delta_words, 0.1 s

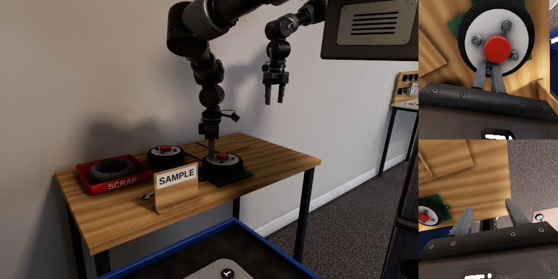R 280 188 1141, 0 100 0, 80 0 60, 70. L 11 342 897, 0 100 0, 0 0 -100, 13. Base. Camera 1255, 0 30 95, 100 -1 0

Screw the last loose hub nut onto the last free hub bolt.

R away 1 tipaway 0 L right 1 away 2 cw 31 close 3 B500500500
